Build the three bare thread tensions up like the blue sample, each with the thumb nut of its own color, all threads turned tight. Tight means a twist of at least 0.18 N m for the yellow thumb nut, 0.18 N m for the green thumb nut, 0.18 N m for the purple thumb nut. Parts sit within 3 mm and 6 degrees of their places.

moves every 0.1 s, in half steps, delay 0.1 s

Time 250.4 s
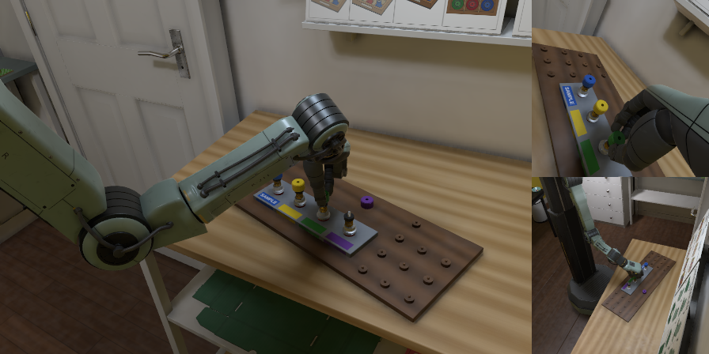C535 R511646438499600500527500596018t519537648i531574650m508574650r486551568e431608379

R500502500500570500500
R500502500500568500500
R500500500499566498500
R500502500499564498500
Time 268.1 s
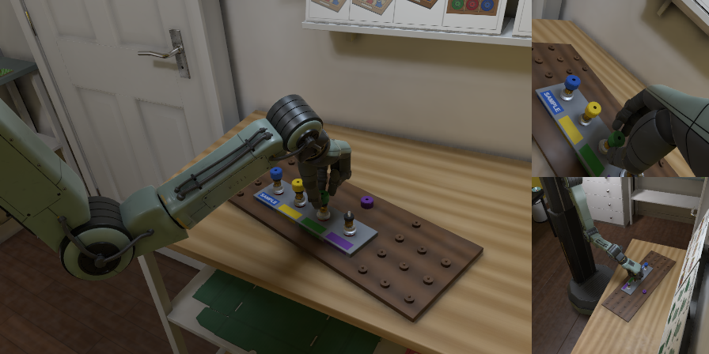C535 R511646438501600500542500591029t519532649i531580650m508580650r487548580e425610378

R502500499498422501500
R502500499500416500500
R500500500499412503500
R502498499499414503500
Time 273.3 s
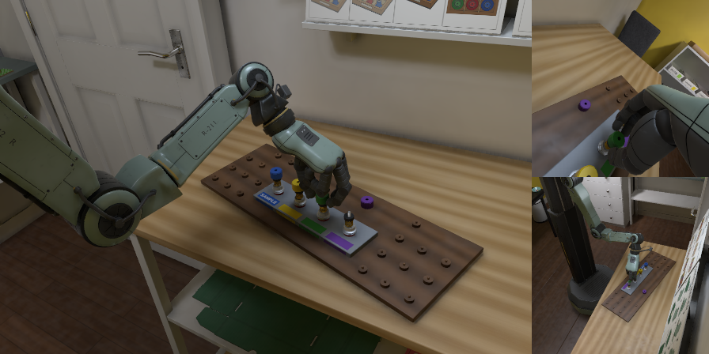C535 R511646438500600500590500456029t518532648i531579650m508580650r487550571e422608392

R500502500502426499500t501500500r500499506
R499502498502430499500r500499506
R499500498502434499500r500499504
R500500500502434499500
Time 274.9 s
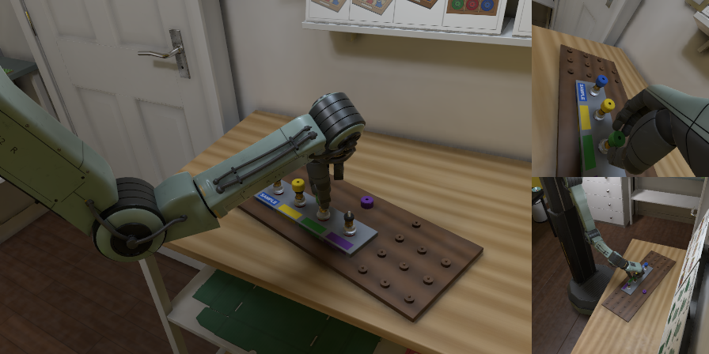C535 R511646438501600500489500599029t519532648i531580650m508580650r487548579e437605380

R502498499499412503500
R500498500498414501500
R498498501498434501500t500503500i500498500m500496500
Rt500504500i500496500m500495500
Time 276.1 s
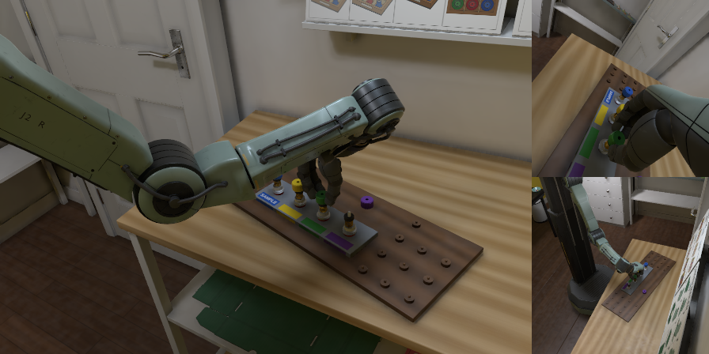C535 R511646438500600500449500586019t519537648i531575650m508575650r487548577e452595387

R497500499500590500500t501515496i499492497m499491496r500500497
R497500499502588499500t501517495i499491497m499490496r500500497
R500500500502582499500t502518495r500501497
R500500500500578500500r500501497
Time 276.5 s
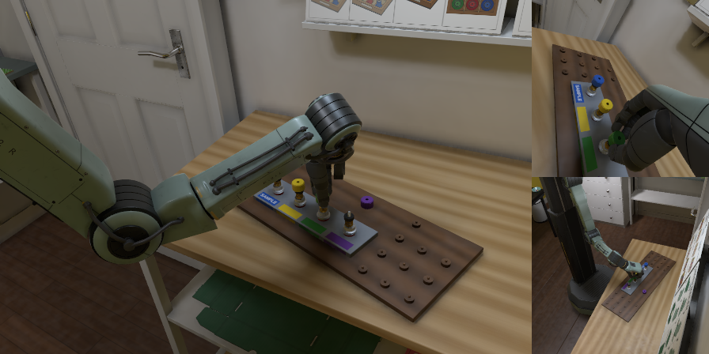C535 R511646438499600500512500599018t519537648i531574649m507574650r487548573e435606380

R500500500499574498500r500501497
R500500500499570498500
R498500501499568498500r500501498
R498500501499566498500
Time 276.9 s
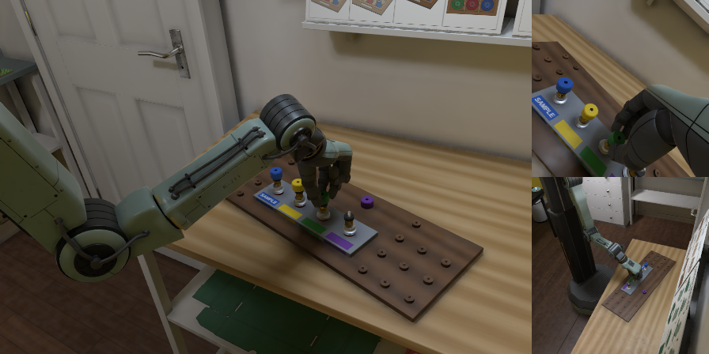C535 R511646438499600500563500578018t519537648i531574649m507574650r487550569e422611377

R500500500500564500500
R500500500500564500500r500501499
R500500500499564498500
R500500500499564498500
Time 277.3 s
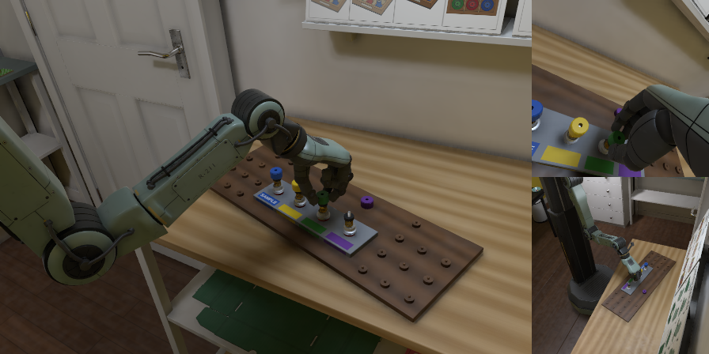C535 R511646438499600500592500539018t519537648i531574649m507574650r487551568e415613378

R500500500500564500500
R501500502500566500500
R501500502500568500500
R501500502498570501500
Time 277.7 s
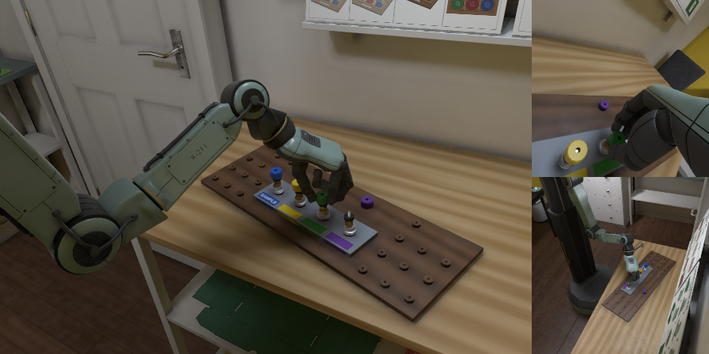C535 R511646438500600501599500490018t519537649i531574649m507574650r487551567e415612383

R501500502498576501500
R501500502498580501500
R502500499498582501500
R502500499500584500500
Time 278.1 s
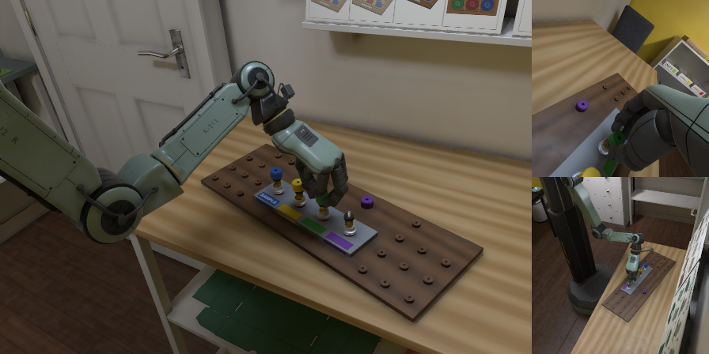C535 R511646438500600500578500437018t519537649i531574649m507574650r487551567e423608393

R503500501500580500500
R502500499499550503500
R502498499499518503500
hold
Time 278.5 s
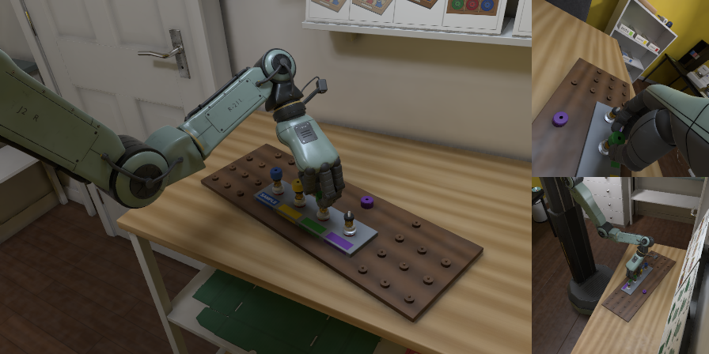C535 R511646438501600500541500409018t519537649i531574649m507574650r487551567e433600404

hold
R502500499501498502500t501514496i499495498m500493497
Rt500505499i500498500m500498499
R500500500500498500500t500499500i500501500m500501500
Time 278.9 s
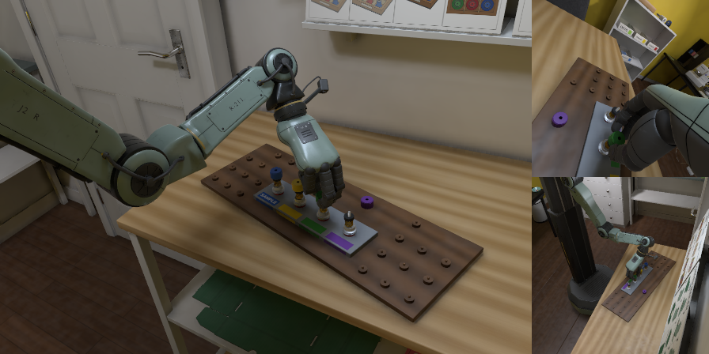C535 R511646438500600500541500409019t519536649i531574649m507574650r487551567e433599404

R500500500500496500500
Ri500501500m500501500
R500500500501492502500t500499500i500501500
R500500500501462502500t500498500i500503500m500503500
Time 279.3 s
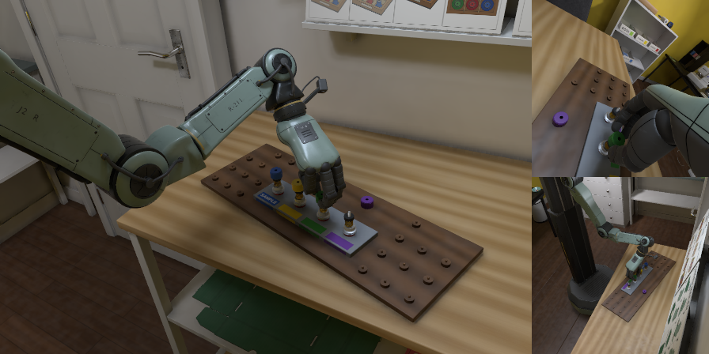C535 R511646438500600500543500410022t518534649i531576649m507576650r487551567e433600404

R500502500500430500500t500497500i500503500m500504500
R499500498499418498500i500502500
R498498497499418498500t501499500r500498505
R499500498502418499500i500501500r500497508
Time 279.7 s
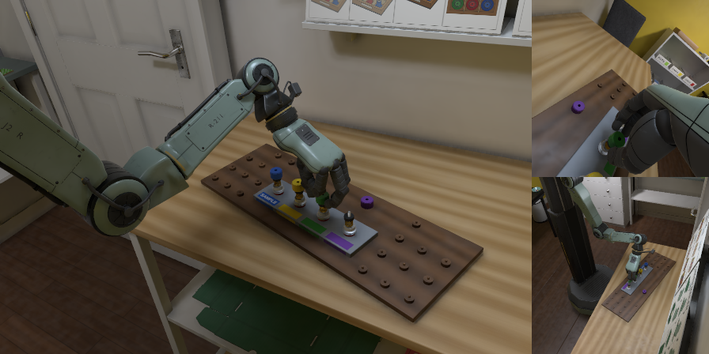C535 R511646438500600499586500448028t519531649i531579649m507580650r487551569e422608393

R500502500502422499500m501500500r500497508
R500500500502428499500r500499506
R500500500502430499500r500500504
R499500498502432499500
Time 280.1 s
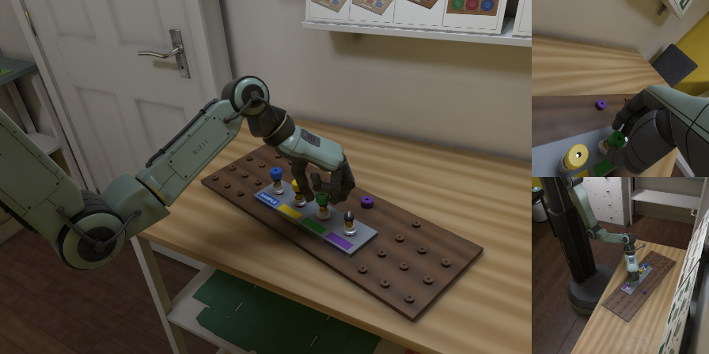C535 R511646438500600500600500495029t519531649i531579649m508580650r487548577e417611384

R499500498502436499500r500500502
R502500499503436501500t500501500
R502500499501436502500
R502500499500436500500
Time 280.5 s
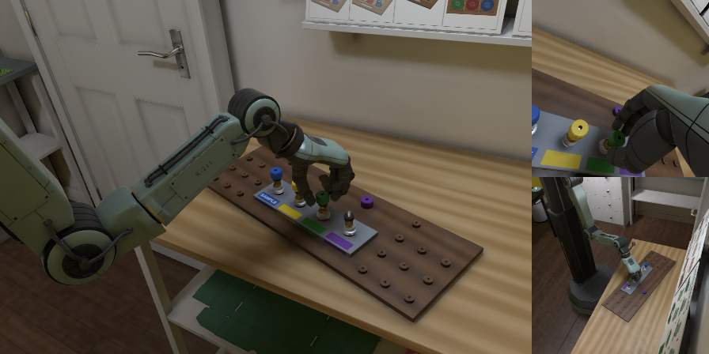C535 R511646438500600500590500544028t519532649i531579650m508580650r487548580e415613378

R500500500502436499500
R500500500503436501500
R502500499501434502500
R503500501500432500500
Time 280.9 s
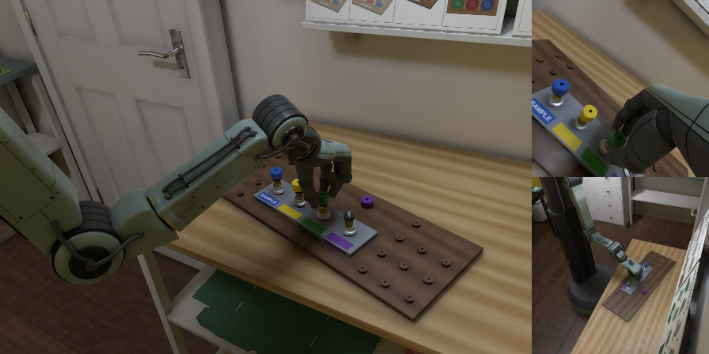C535 R511646438500600500558500581028t519532649i531579650m508580650r487548580e419612377

R502500499500428500500
R500500500499424503500
R500500500499422503500
R502500499500418500500
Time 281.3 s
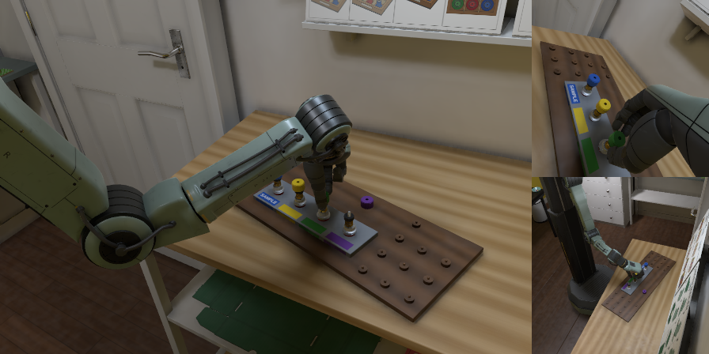C535 R511646438500600500499500600028t519532649i531579650m508580650r487548580e436605380

R502498499500412500500
R502498499499412503500
R500498500499414503500
R498498501498434501500t500504500i499498501m500496500
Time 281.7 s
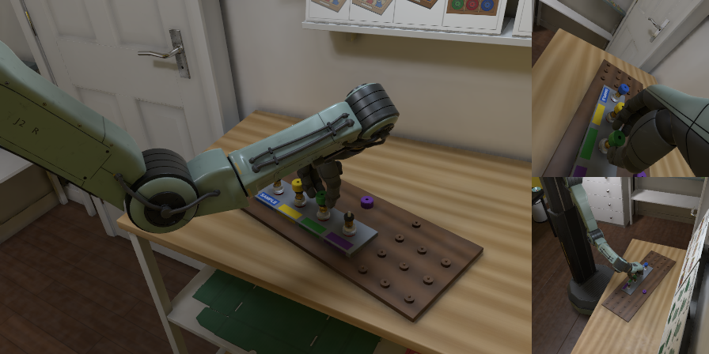C535 R511646438500600501444499583028t519532649i531579650m508580650r487548580e449597385

Rt500505500i499496501m500494500
R500500500t500505500i500495500
Rt500500499i500493500m500499500
Rt501504499i500497499m500497499
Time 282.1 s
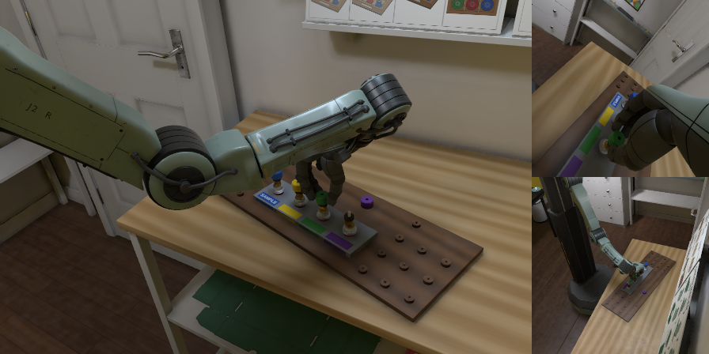C535 R511646438500600501428500570022t519535649i531576651m508576651r487548580e456591389

R500500500500504500500t501512497i499494498m499493497r500501497
R500500500500522500500t502519495i498492497m499490496r500500496
R499500498500556500500t501515496i499493498m500493497
R499500498500578500500r500500497
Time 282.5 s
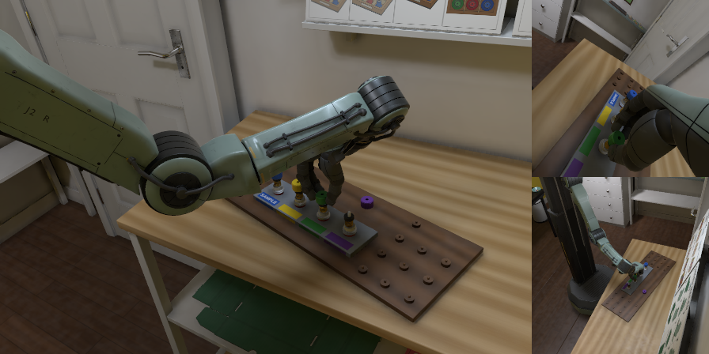C535 R511646438500600500438500578019t519536649i531575650m508574650r487548577e455592388

R499500498500586500500t502515496r500500497
R500500500500588500500t503517495i498491497m499492497r500500497
R500500500500586500500t504519494m499491496r500501497
R498500501500582500500r500501497
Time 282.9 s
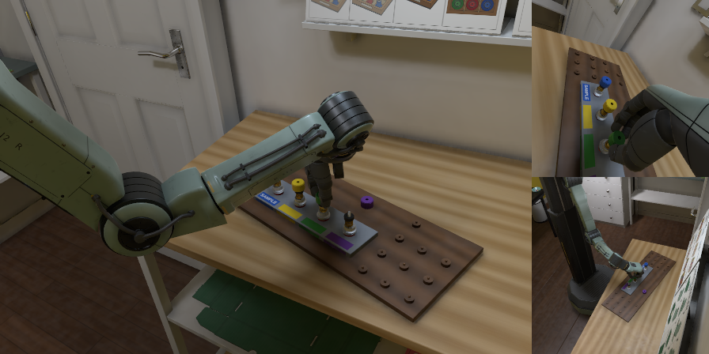C535 R511646438499600500506500600019t519537648i531575650m508575650r487549572e435606380

R498500501501578497500i498490497r500501497
R500500500501572497500r500501497
R500498500499570498500
R500498500500568500500
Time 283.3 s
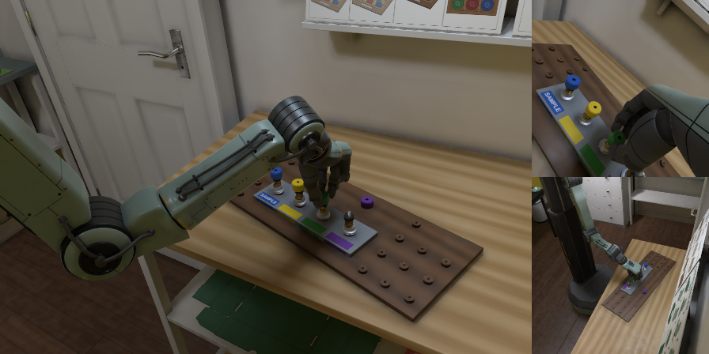C535 R511646438500600500553500585019t519537648i531575650m508574649r487550569e424610377

R501500502500564500500r500502499
R501500502499564498500
R500498500499564498500
R500500500500564500500
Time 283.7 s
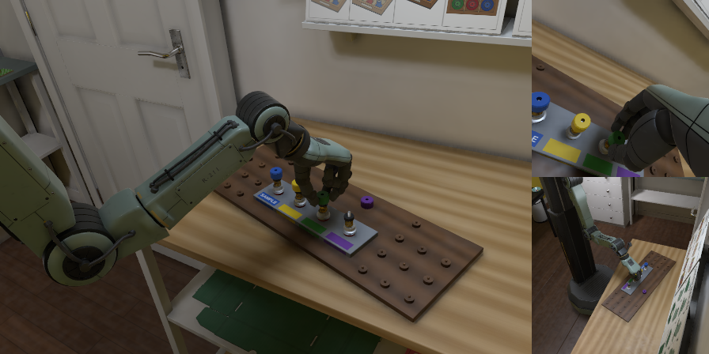C535 R511646438500600500590500544019t519537648i531575650m508574649r487552568e415613378

R501500502500564500500
R500498500500564500500
R500500500498566501500
R501500502498570501500
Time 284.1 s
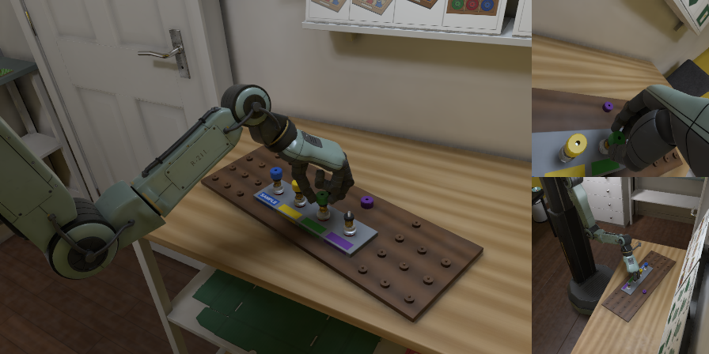C535 R511646438500600501600500502019t519537648i531575650m508574649r487552568e415612381

R501500502498574501500
R502500499498576501500
R502500499498580501500
R502500499498582501500
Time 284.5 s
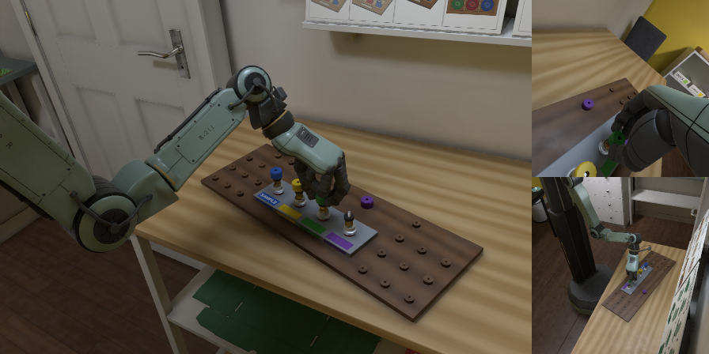C535 R511647438500600501586500448019t519536648i531574650m508574649r487552568e420609390

R502500499498584501500
R502498499498578501500
R502498499499546503500
hold
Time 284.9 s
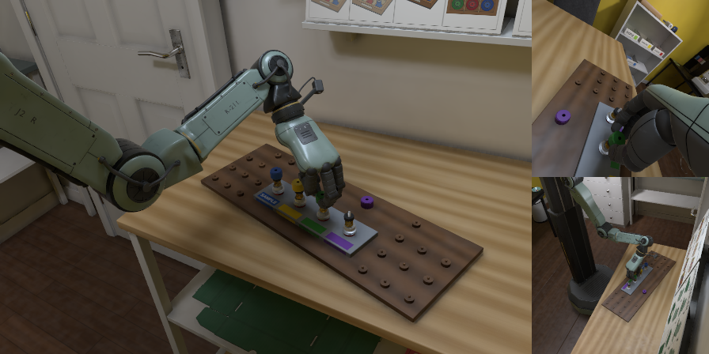C535 R511646438501600500543499410018t519536648i531574650m508574649r487552568e432601403

R499498498501502502500
hold
hold
Rt502512497i499494498m500496499
R500500500500498500500t501503500i500498500m500499500
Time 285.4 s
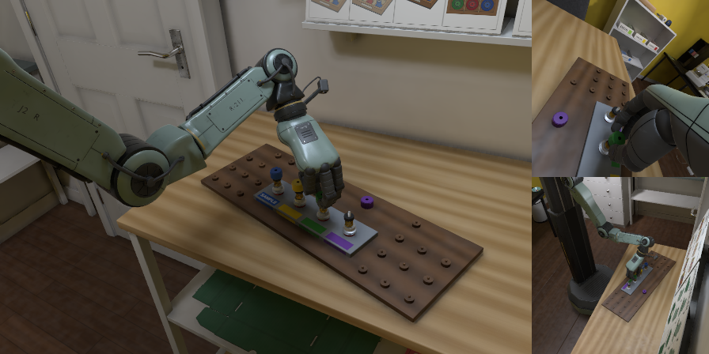C535 R511646438500600500541500409019t519536648i531574650m508574649r487552568e433599404

Rt500499500i500501500m500500499
R499500498500498500500m500500499
R500500500501496502500i500501500m500501500
R500500500499490503500t500500499i500501500
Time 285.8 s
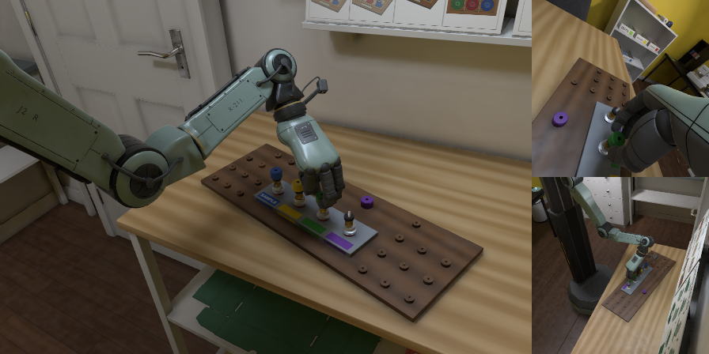C535 R511646438500600500542500409022t518534649i531576650m508575649r487552568e433600404

R500500500500462500500t500497500i500503500m500504500
R500500500500432500500t500497500
R499500498500418500500
R499500498502416499500t501500500i500502500m500501500r500498505
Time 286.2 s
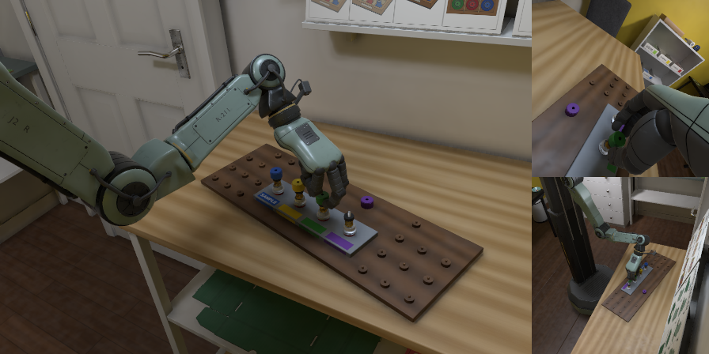C535 R511646438499600500571501430028t518531648i531579650m508579649r487552568e428604399

R499500498502418499500r500499506
R499500498501424497500r500499506
R500500500502428499500r500499506
R500500500502430499500r500498505
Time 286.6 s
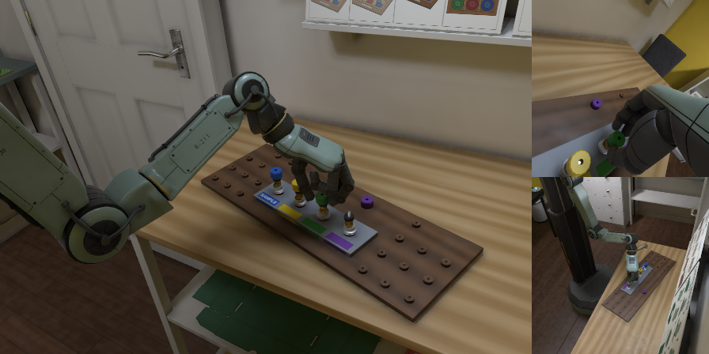C535 R511646438500600499599500483029t519532648i531580650m508580649r487550574e418611386

R502500499502432499500r500498504
R501500497502434499500r500499502
R501500497503436501500
R500502500503438501500
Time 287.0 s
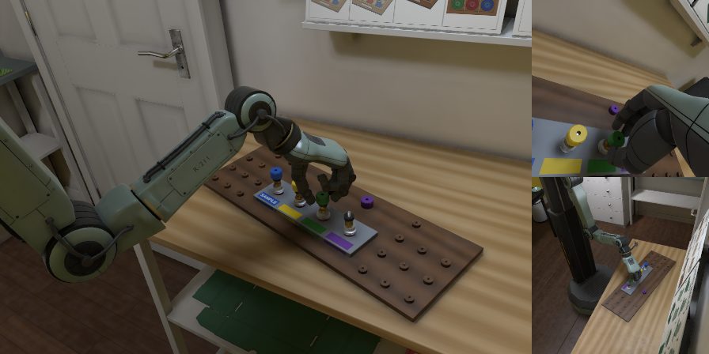C535 R511646438500600499594500534029t519532648i531580650m508580649r487548579e414613379

R501500502502438499500
R502498499500436500500m500501500
R502500499501434502500
R502500499501432502500
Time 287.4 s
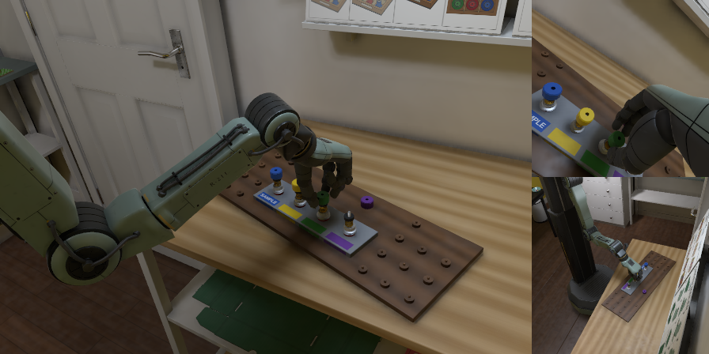C535 R511646438500600500568500574029t519532648i531580650m508580649r487548579e418612377

R502500499500432500500
R500500500500428500500
R500500500499424503500
R502500499499420503500
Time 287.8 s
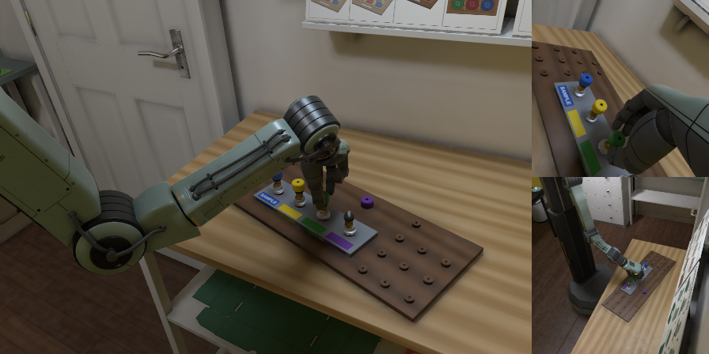C535 R511646438501600500520500598029t519532648i531580650m508581649r487548579e428609378

R502500499501416502500
R500500500501414502500
R500498500498412501500
R500498500498414501500
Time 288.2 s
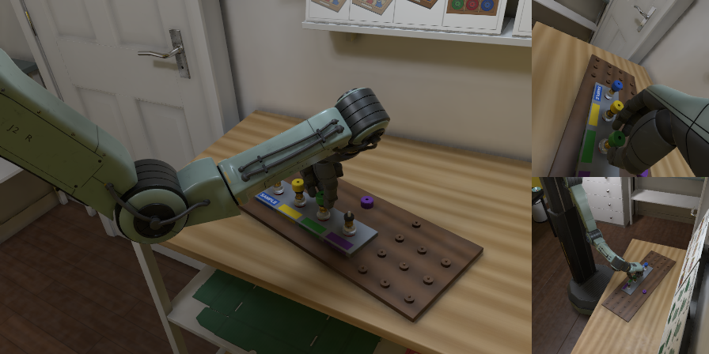C535 R511647438501600501458499591029t519532648i531580650m508581649r487548579e445600383

R500498500498434501500t500503500i500495499m500497500
R500498500498470501500t500504500i500494499m500496500
R500500500t500504500i500495500m500496500
Rt500504500i500501500m500496500
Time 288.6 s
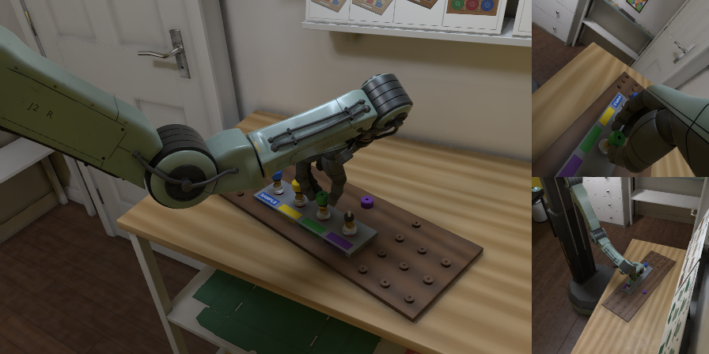C535 R511646438500600501427500568023t519535648i531576650m508577649r487548579e457591390

Rt500499500m500496500
R500500500500504500500t501500500i499498500m501500500
R500500500500524500500t501508498i499494499m500498498r500500499
R499500498500556500500t501514496i499492498m500495497r500500496
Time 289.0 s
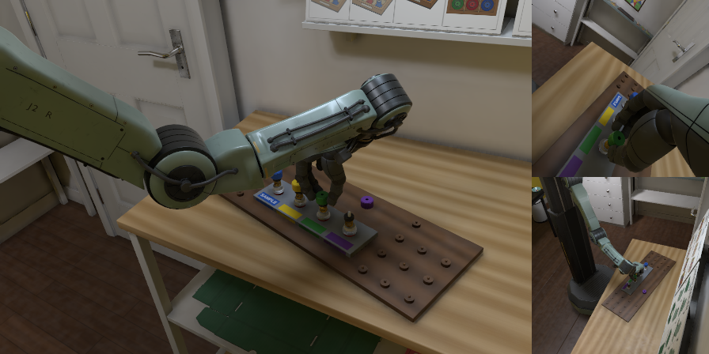C535 R511646438500600500430500571022t519535649i531576650m508576650r487548579e457591389

R499500498500578500500t501514496i499493498m500494498
R499500498500586500500r500500496
R498500501500588500500t503515496i498492498m499493498r500500497
R498500501500586500500t503517495i498491497m499492497r500500497
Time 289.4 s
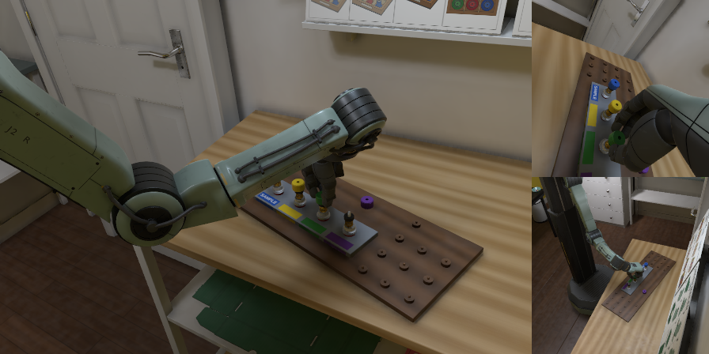C535 R511646438499600500480500598019t518537648i531575650m508575649r487548574e444601383

R500500500501582497500r500501497
R500500500501578497500t503517495i499491497r500501497
R500500500499574498500r500501497
R500500500500570500500
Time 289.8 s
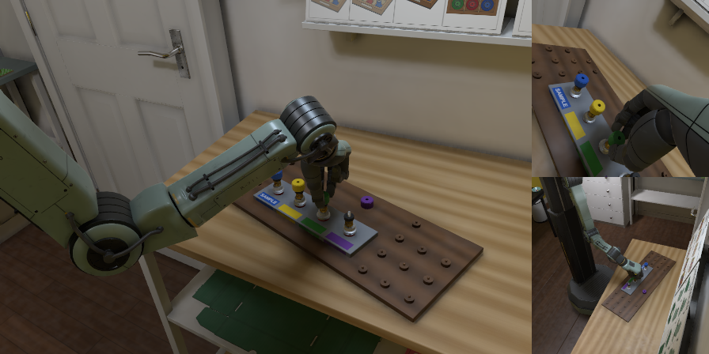C535 R511647438500600500547500588018t519537648i531574650m508574649r487549570e424610378

R500500500500568500500r500501498
R498500501499566498500
R498500501499564498500
R500500500500564500500r500502499
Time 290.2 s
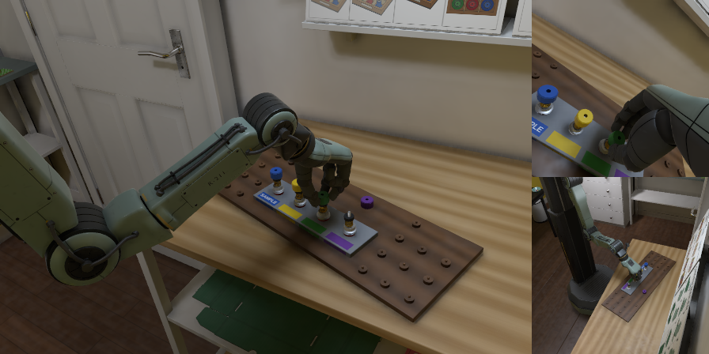C535 R511647438500600500580500560018t519537648i531574650m508574649r487550568e417612377

R500500500500564500500
R501500502500564500500
R501500502500564500500
R500500500500566500500
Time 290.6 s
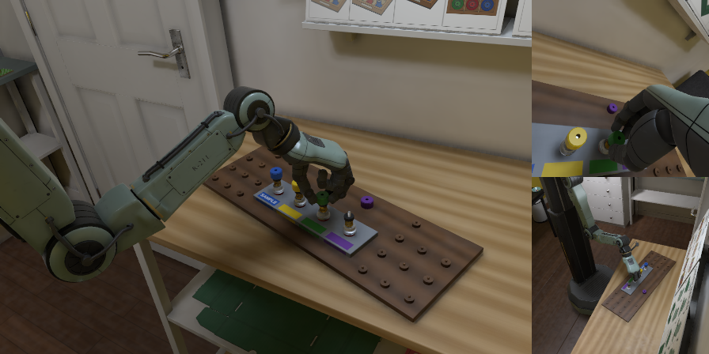C535 R511647438500600501599500515018t519537648i531574650m508574649r487552567e414613379

R501500502498568501500
R501500502498572501500
R500500500498576501500
R501500502498578501500
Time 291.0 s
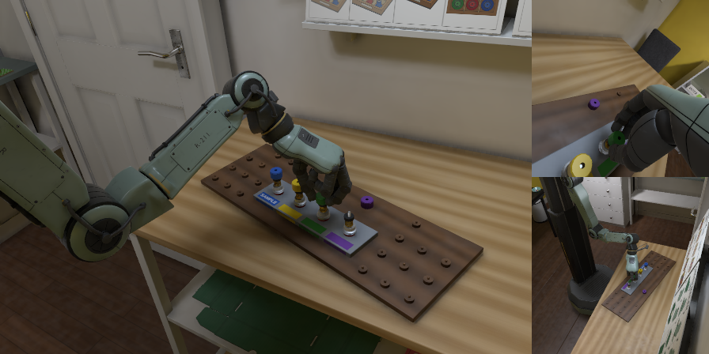C535 R511647438500600501590500456018t519537648i531574650m508574649r487552567e420609390

R503500501498582501500
R502500499498584501500
R502500499499580503500
R502498499499550503500
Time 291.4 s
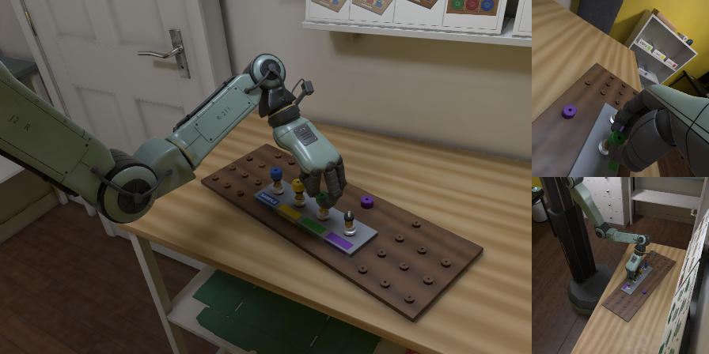C535 R511647438501600500554500416018t519537648i531574650m508574649r487552567e428603400

hold
hold
Rt503514496i499493498m500496498
R502500499t501505499i499498499m500499499
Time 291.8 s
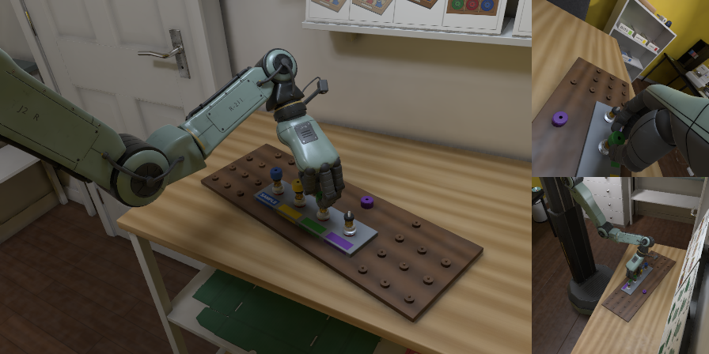C535 R511647438500600500541500409018t519537648i531574649m508574649r487552567e433600404

Rt499500500i500501500m500501500
R502500499501498502500t500499500
R500500500500496500500i500501500m500501500
R500500500500490500500t500500499i500501500m500501500
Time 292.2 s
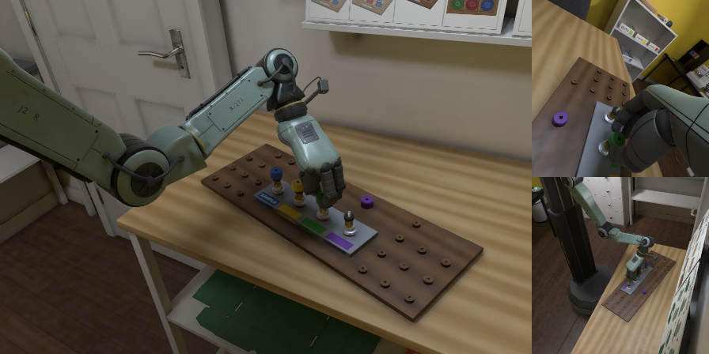C535 R511646438500600500542500409022t518534649i531575650m508575649r487552567e433599404

R500500500500462500500t500498500i500503500m500503500
R499502498500432500500
R496500498500418500500
R499500498502418499500t501500500i500501500r500498503
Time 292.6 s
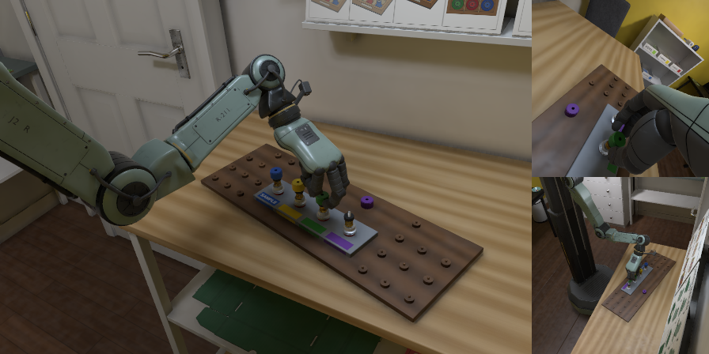C535 R511647438500600500571500430026t518532648i531578650m508578649r487552567e428604399

R500500500502420499500t501500500i500502500m500501500r500497507
R500500500500422500500r500497508
R500500500502424499500r500499507
R499500498502428499500m500501500r500500505
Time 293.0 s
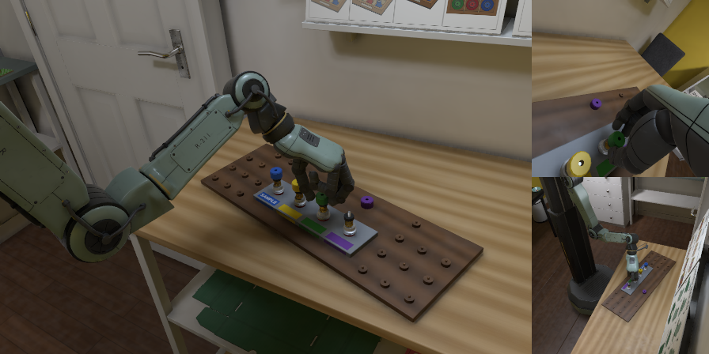C535 R511646438499600499598500482028t519532648i531580650m508579649r487549575e418610387

R499500498502432499500m500501500r500500503
R502500499502434499500t501500500m500501500r500500502
R502500499503434501500m500500501
R500502500501436502500
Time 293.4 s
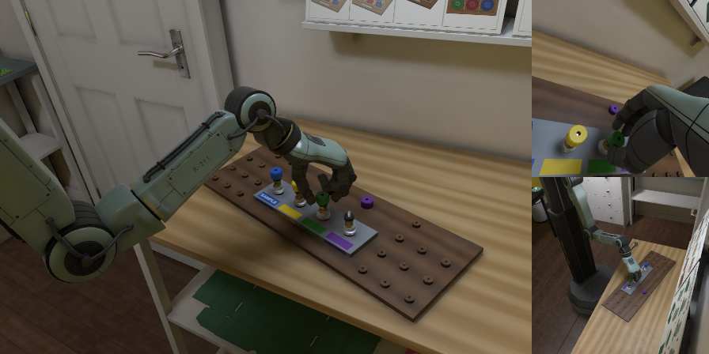C535 R511646438500600500592500539029t519532648i531580650m508580649r487549579e415613378

R500500500500436500500
R502500499502436499500
R502500499503436501500
R500500500501434502500
